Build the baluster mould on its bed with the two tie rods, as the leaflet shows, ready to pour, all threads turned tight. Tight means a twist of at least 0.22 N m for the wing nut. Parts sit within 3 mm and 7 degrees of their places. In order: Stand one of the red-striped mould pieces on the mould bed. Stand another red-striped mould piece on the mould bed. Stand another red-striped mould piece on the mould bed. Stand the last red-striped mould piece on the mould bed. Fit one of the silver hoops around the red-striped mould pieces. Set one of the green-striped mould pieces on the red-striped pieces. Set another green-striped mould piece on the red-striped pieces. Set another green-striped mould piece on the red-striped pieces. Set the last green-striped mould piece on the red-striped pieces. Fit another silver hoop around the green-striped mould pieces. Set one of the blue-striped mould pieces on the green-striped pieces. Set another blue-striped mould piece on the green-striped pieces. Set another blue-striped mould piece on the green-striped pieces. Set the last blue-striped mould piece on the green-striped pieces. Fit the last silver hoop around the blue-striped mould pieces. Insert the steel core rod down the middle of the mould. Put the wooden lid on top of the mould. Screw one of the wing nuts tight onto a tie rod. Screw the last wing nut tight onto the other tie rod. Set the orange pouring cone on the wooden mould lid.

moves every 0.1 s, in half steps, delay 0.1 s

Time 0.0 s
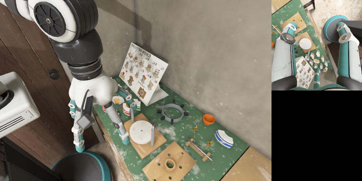C541 R473572305500600500430500571158t500410647i585472647m553573647r447573647l415472647e384465325

hold
Ri502499499l498499499
R498498499i510497495l490497495
Ri519494489l481494489
Ri518494489l482494489
Ri516495489l484495489
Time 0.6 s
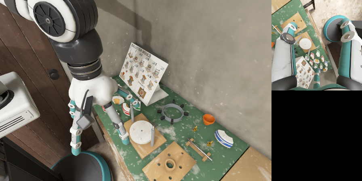C541 R473572305500600500430500571158t500410647i598468640m553573647r447573647l402468640e384465325

Ri512496491l488496491
hold
hold
Rt500496498i503499497m499499500r501499500l497499497
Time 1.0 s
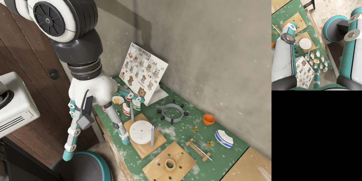C541 R473572305500600500430500571158t500410647i613463629m553573647r447573647l387463629e384465325

Rt500497498m497496501r503496501l501500500
Rt500513504m492489504r508489504l511504509
Rt500521507m492489504r508489504
Rt500521506m492489503r508489503l511504508
Rt500521504m492489502r508489502l512504508
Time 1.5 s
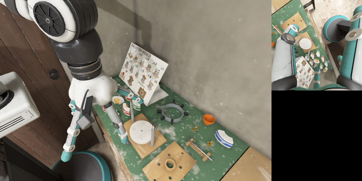C541 R473572305500600500430500571143t500420650i615463627m546564650r454564650l394466635e384465325

Rt500522503m492489502r508489502l512504507
Rt500522501m492489501r508489501l512504507
Rt500519499m494492500r506492500l513504506
Rt500513499m496494500r504494500l513504505
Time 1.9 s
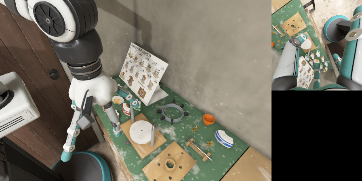C541 R473572305500600500430500571104t500447654i615463627m537551652r463551652l408470644e384465325

Rt500511497m497495499r503495499l513504505
Rt500509497m497496499r503496499l511503503
Rt500508496m497496499r503496499l509503502
Rt500508496m497496499r503496499l506502501
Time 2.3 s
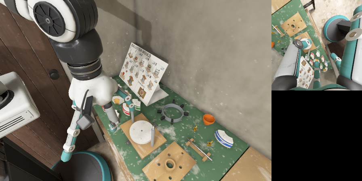C541 R473572305500600500430500571081t500464651i615463627m532544651r468544651l423475650e384465325

Rm497497499r503497499l505502501
Rt500503498m498497498r502497498l505502500
Rm498497498r502497498
Rm498497498r502497498l504501500
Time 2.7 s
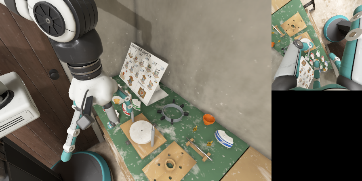C541 R473572305500600500430500571069t500471647i615463627m529540650r471540650l431478651e384465325

Rm498497498r502497498l504501500
Rm498497498r502497498l504501500
Rl504501499
R497498505500498500500l504501499
R494498513500496500500l504501499
R486498536498488499500l504502499
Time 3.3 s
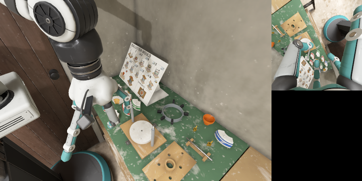C541 R473572305500600500430500571060t500472647i615463627m525535647r475535647l438480650e384465325

R477500568498478499500l504502499
R465500597499470497500l504502499
R460498612498464496500l504501499
R458498618498460496500l504501499
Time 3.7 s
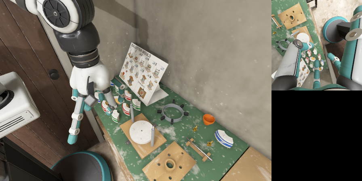C541 R469572318501600499420501560060t500472647i615463627m525535647r475535647l443482649e378463328

R458498618499460497500l504501499
R458500618501460498500l504501499
R458500618501460498500l503501499
R460504620502460497500
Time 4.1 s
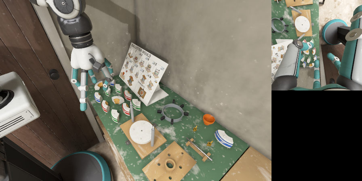C541 R460571344504600498406505534060t500472647i615463627m525535647r475535647l448483647e368462330

R460510620502462497500
R462528616502462497500
R462552612501462498500
R464572606501464498500
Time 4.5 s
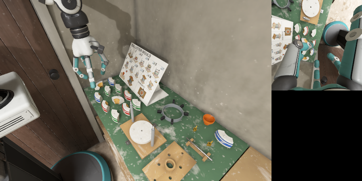C541 R452574369508600499400508506060t500472647i615463627m525535647r475535647l450484647e367462331

R466582600502468497500
R468588596504468498500
R468590596504468498500
R468590596504468498500
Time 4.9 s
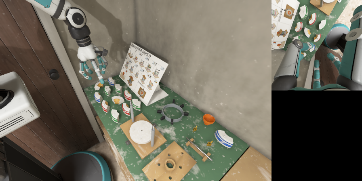C541 R444591391509600501402509481060t500472647i615463627m525535647r475535647l450484647e378464340

R468590596502468497500
R467586593502468497500
R470584590504470498500
R474568572504476498500
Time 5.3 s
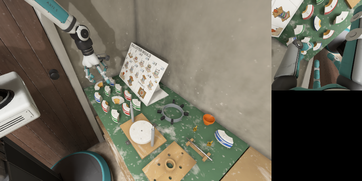C541 R437610412511599504410511458060t500472647i615463627m525535647r475535647l450484647e388471358

R486542543503486499500
R494518520503492499500
R498506503
hold
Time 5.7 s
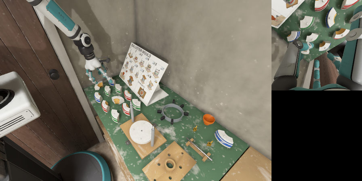C541 R433620424511599506416513447060t500472647i615463627m525535647r475535647l450484647e392476369

hold
hold
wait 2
R502498497
hold
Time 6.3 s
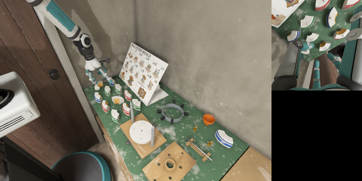C541 R433620424511599507416513447060t500472647i615463627m525535647r475535647l450484647e392477369

hold
R501498496
hold
B500499500
B501493500
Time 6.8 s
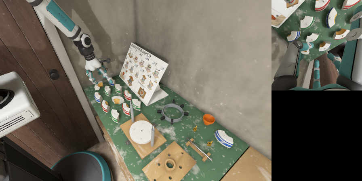C541 R434620423511599507416513447060t500472647i615463627m525535647r475535647l450484647e392477369

B501481500
B502467500
B503454500
B505445500
